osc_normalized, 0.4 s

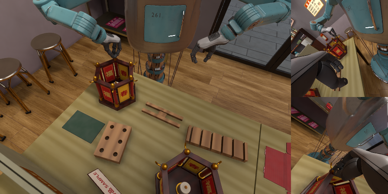R 270 -254 996, 0 1 -100, -61 79 1, 0, tips 16 41 124, 25 50 126, 6 46 122. L 359 142 1033, 0 0 -100, 2 100 0, 30, tips 15 -25 125, 24 -69 125, 7 -69 125. Base. Camera 907 -156 1500, -60 6 -80, 7 100 3

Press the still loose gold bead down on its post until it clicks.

[-0.003, 0.010, 0.090, 0.000, 0.000, 0.000, 0.81, -0.002, -0.085, 0.012, 0.008, 0.080, 0.009, 0.002, 0.069, 0.006, 0.000, 0.000, 0.000, 0.000, 0.000, 0.000, 0.37, 0.000, 0.000, 0.000, 0.000, 0.000, 0.000, 0.000, 0.000, 0.000, 0.000, 0.000, 0.000]
